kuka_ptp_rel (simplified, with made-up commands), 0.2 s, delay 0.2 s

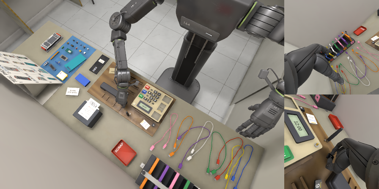R joints 44 40 -69 86 39 -44 28, 555 -160 856, -1 -1 -100, 91 41 -1, 5, tips 15 26 91, 15 50 92, 6 37 55, -8 34 49, -18 33 45. L joints 128 89 -107 131 79 -77 43, 423 332 1208, 0 0 -100, -100 0 0, 81, tips 13 10 103, 18 -89 104, 3 -90 105, -11 -90 102, -24 -88 86. Torso joints 831. Base. Camera 711 111 1738, -28 -23 -93, -58 81 -3

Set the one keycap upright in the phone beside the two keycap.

R: PTP_REL {A1 0.98, A2 -4.01, A3 2.13, A4 -8.92, A5 15.68, A6 -7.42, A7 -28.51}
R: GRIP(0.0)
L: PTP_REL {A1 0.02, A2 0.03, A3 0.02, A4 0.06, A5 0.01, A6 -0.03, A7 0.02}
